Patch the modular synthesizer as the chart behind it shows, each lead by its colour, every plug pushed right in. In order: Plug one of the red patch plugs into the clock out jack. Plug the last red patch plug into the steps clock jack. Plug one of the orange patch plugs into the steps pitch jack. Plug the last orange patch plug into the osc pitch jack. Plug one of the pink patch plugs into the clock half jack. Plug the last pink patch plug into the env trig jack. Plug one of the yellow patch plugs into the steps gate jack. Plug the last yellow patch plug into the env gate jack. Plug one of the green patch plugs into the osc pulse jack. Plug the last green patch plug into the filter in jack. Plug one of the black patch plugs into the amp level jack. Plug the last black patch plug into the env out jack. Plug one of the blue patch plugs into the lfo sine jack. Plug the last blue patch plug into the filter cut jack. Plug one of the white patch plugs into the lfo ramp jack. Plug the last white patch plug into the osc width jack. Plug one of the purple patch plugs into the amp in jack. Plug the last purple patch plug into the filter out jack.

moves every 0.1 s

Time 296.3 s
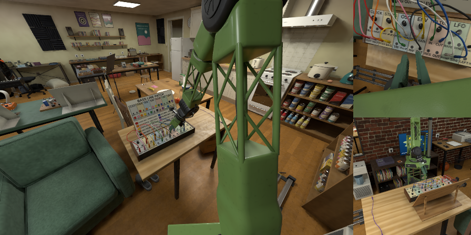C535 R485635407457588523551502586018e526484331 E498535

R508489502495512493500
R506491502496511494500
R505493502496511495500
R505492502496511495500
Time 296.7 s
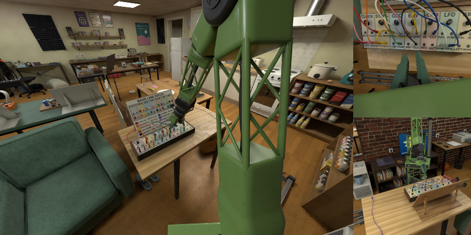C535 R488631408469592523565503576018e525481325 E498535

R505492503496511494500
R505493502496510494500
R505492501496511495500
R505493501496510495500
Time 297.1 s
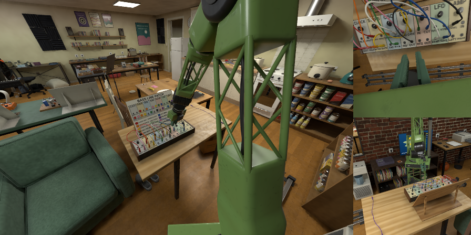C535 R490628409479595522575502566018e524480321 E498535

R504494500497508496500
R502496501498505497500
R501498501
hold
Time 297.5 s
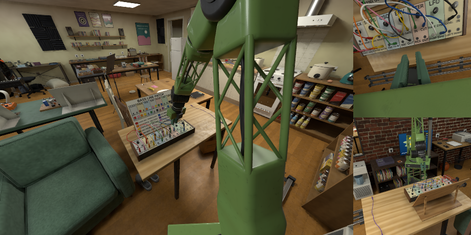C535 R491626409485597520580500560018e523480321 E498535

hold
hold
B503496498
B510486493
B518474486
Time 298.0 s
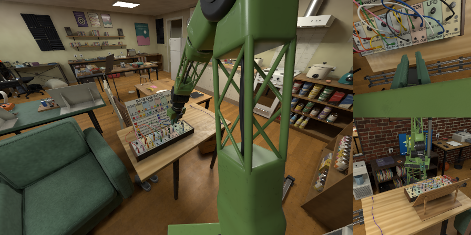C535 R491626409485597520580500560018e524480321 E498535

B524466482
B525467482
B519475487
B509488494
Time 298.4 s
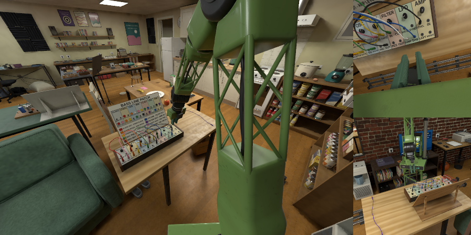C535 R491626409485597520580500560018e525480321 E498535

hold
hold
hold
hold
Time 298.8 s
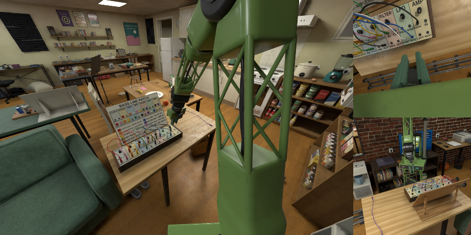C535 R491626409485597520580500560018e523480321 E498535

hold
hold
R504502504499500499504
R510505509497500497500
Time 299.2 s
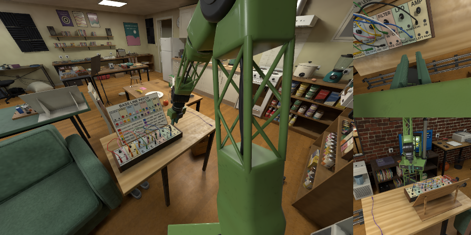C535 R492626410486597519580500560022e523480322 E498535

R520511517493499495500
R529515523490499492500
R536519530488499490500
R540520533487499489500
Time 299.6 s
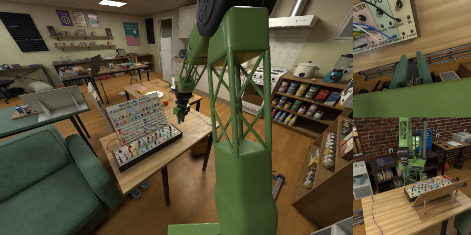C535 R505633421497600504579500561022e524487336 E498535

R542521535487500489500
R542520534487499488500
R542519534486499488500
R541520535486499488500
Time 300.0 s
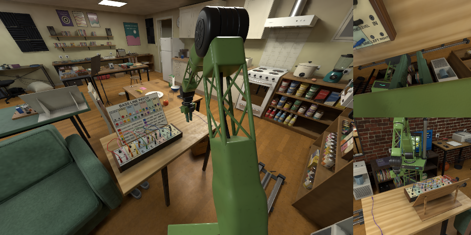C535 R524641435514598483578500562022e527500359 E498535

R542520535487499488500
R541518535487499488500
R542518535486499488500
R541519535486499488500
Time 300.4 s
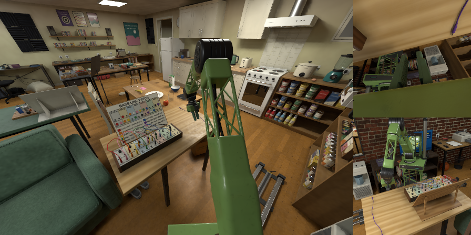C535 R542649450529588464577500563022e531518381 E498535

R541518535487498488500
R540517535487498488500
R537515532487499489500
R533514528489499490500
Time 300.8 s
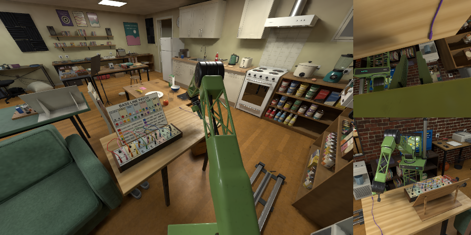C535 R557656463541576450577501564022e535541400 E498535

R523509520493499492500
R513506512496499495500
R506502505498499498500
hold
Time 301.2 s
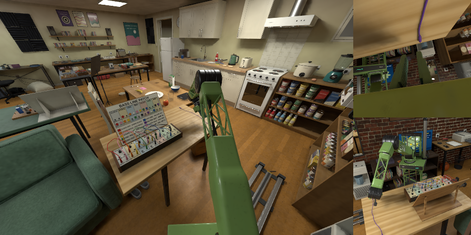C535 R564658469547568444576500565022e537552407 E498535

hold
R500500500
R501501500
R508504497498500498500
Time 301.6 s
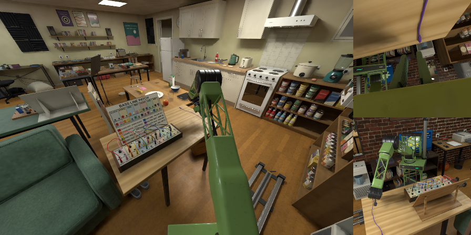C535 R564659469548568444576500565022e537552408 E498535

R516508494497500497500
R528516489495500495500
R535521486493500494500
R529525489494500495500
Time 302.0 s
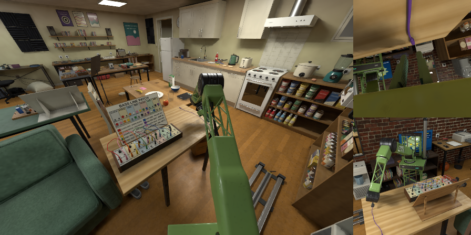C535 R577666464552560439576500565022e542557410 E498535

R518523493496500497500
R507516496
R502512499
R500505500
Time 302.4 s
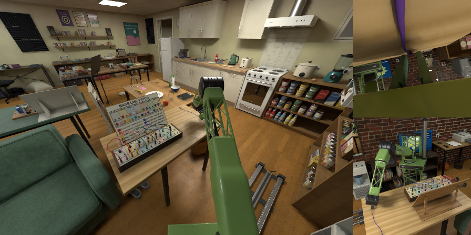C535 R580673463553557438576500565022e545562413 E498535

hold
hold
hold
R499502500500500500496
R498503500501500500478
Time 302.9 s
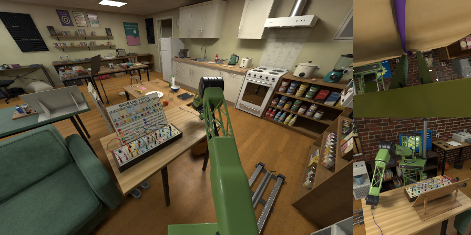C535 R580673463553557438576500565021e544563414 E498535

R498502500
hold
hold
hold
